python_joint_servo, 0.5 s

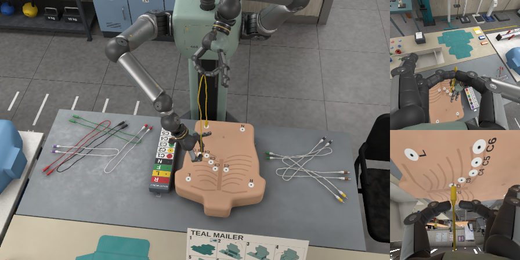R joints 113 21 -124 86 -30 29 -4, 624 18 177, 6 53 -84, -100 10 -1, 13, tips 0 -16 129, 23 100 131, 0 14 131, -23 100 131. L joints 150 23 -99 85 -69 16 -127, 609 25 639, 74 -30 -60, -36 -93 2, 0, tips 0 9 130, 23 -78 145, 0 -5 132, -23 -77 145. Torso joints 680. Base. Camera 1519 91 1571, -59 -7 -81, -9 100 -2
right.servo_j([1.971, 0.359, -2.172, 1.505, -0.518, 0.511, -0.077])
right.gripper.move(0.013)
right.move_thumb(0.000, -0.016, 0.129)
right.move_index(0.023, 0.100, 0.131)
right.move_middle(0.000, 0.014, 0.131)
right.move_ring(-0.023, 0.100, 0.131)
left.servo_j([2.611, 0.393, -1.733, 1.483, -1.196, 0.281, -2.213])
left.gripper.move(0.000)
left.move_thumb(0.000, 0.009, 0.130)
left.move_index(0.023, -0.078, 0.145)
left.move_middle(0.000, -0.005, 0.132)
left.move_ring(-0.023, -0.077, 0.145)
torso.move(0.680)
base.move(0.000, 0.000, 0.000)

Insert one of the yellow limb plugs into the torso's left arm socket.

right.gripper.move(0.000)
right.move_thumb(0.000, -0.011, 0.128)
right.move_index(0.023, 0.103, 0.129)
right.move_middle(0.000, 0.005, 0.131)
right.move_ring(-0.023, 0.103, 0.128)
left.move_thumb(0.000, 0.003, 0.126)
left.move_index(0.023, -0.077, 0.145)
left.move_middle(0.000, 0.006, 0.125)
